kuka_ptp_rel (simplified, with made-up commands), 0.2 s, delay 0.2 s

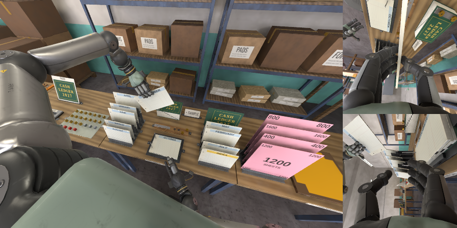R joints 24 15 -117 78 64 4 -146, 346 148 111, 63 77 3, 7 -2 -100, 35, tips 0 -27 145, 23 26 147, 0 26 147, -23 26 147. L joints 112 67 -111 87 -70 31 -42, 570 381 390, 15 -47 -87, 92 38 -4, 0, tips 0 8 144, 23 -9 147, 0 -9 146, -23 -10 146. Torso joints 935. Base. Camera 126 35 819, 60 27 -75, 41 -91 0

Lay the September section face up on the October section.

R: PTP_REL {A1 1.97, A2 1.49, A3 -1.35, A4 -0.70, A5 0.93, A6 6.51, A7 1.37}
R: GRIP(35.6)
L: PTP_REL {A1 -2.24, A2 -1.25, A3 0.92, A4 2.07, A5 -1.70, A6 2.85, A7 6.64}
L: SET_thumb({thumb_x 0.0, thumb_y 1.4, thumb_z 0.7})
L: SET_index({index_x 0.0, index_y 1.0, index_z -0.8})
